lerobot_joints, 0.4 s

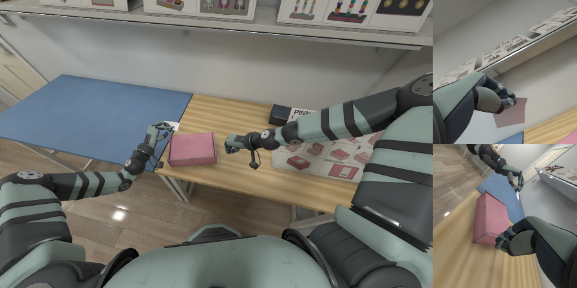R joints 131 36 21 127 -6 10 -74, 445 -97 150, 11 15 -98, 57 80 18, 0, tips 12 35 104, 18 43 105, 3 41 105, -10 42 102. L joints 83 50 40 101 -71 10 -90, 560 152 198, 67 -64 -37, -48 1 -88, 0, tips 14 -32 104, 20 -39 105, 3 -46 106, -11 -48 101. Torso joints 772. Base. Head -6 55. Camera 127 -8 674, 57 -6 -82, -10 -99 0
{"right_j1.pos": 131.0, "right_j2.pos": 35.6, "right_j3.pos": 21.5, "right_j4.pos": 126.5, "right_j5.pos": -5.8, "right_j6.pos": 9.9, "right_j7.pos": -73.7, "right_grip.pos": 0, "right_thumb_x.pos": 11.9, "right_thumb_y.pos": 35.5, "right_thumb_z.pos": 104.3, "right_index_x.pos": 18.1, "right_index_y.pos": 42.7, "right_index_z.pos": 105.5, "right_middle_x.pos": 3.0, "right_middle_y.pos": 41.3, "right_middle_z.pos": 105.0, "right_ring_x.pos": -10.4, "right_ring_y.pos": 42.2, "right_ring_z.pos": 102.3, "left_j1.pos": 82.8, "left_j2.pos": 49.8, "left_j3.pos": 40.0, "left_j4.pos": 101.5, "left_j5.pos": -71.4, "left_j6.pos": 10.4, "left_j7.pos": -89.5, "left_grip.pos": 0, "left_thumb_x.pos": 14.2, "left_thumb_y.pos": -32.4, "left_thumb_z.pos": 104.4, "left_index_x.pos": 19.9, "left_index_y.pos": -39.2, "left_index_z.pos": 104.6, "left_middle_x.pos": 2.9, "left_middle_y.pos": -45.8, "left_middle_z.pos": 105.7, "left_ring_x.pos": -10.7, "left_ring_y.pos": -48.4, "left_ring_z.pos": 101.5, "t1.pos": 772.3, "forward.pos": 0.0, "left.pos": 0.0, "turn_left.pos": 0.0, "pan.pos": -5.9, "tilt.pos": 55.1}

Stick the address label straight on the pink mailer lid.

{"right_j1.pos": 126.6, "right_j2.pos": 31.3, "right_j3.pos": 24.1, "right_j4.pos": 115.8, "right_j5.pos": -7.0, "right_j6.pos": 0.9, "right_j7.pos": -74.1, "right_grip.pos": 0, "right_thumb_x.pos": 12.9, "right_thumb_y.pos": 39.2, "right_thumb_z.pos": 103.2, "right_index_x.pos": 18.0, "right_index_y.pos": 40.3, "right_index_z.pos": 104.9, "right_middle_x.pos": 3.3, "right_middle_y.pos": 40.5, "right_middle_z.pos": 104.5, "right_ring_x.pos": -10.4, "right_ring_y.pos": 42.6, "right_ring_z.pos": 102.2, "left_j1.pos": 73.0, "left_j2.pos": 46.4, "left_j3.pos": 47.3, "left_j4.pos": 101.6, "left_j5.pos": -75.8, "left_j6.pos": 11.7, "left_j7.pos": -94.8, "left_grip.pos": 0, "left_thumb_x.pos": 16.8, "left_thumb_y.pos": -44.5, "left_thumb_z.pos": 100.1, "left_index_x.pos": 16.2, "left_index_y.pos": -29.3, "left_index_z.pos": 100.6, "left_middle_x.pos": 3.5, "left_middle_y.pos": -44.4, "left_middle_z.pos": 105.1, "left_ring_x.pos": -10.5, "left_ring_y.pos": -47.0, "left_ring_z.pos": 100.9, "t1.pos": 772.1, "forward.pos": -0.1, "left.pos": 0.1, "turn_left.pos": 0.0, "pan.pos": -5.9, "tilt.pos": 55.1}
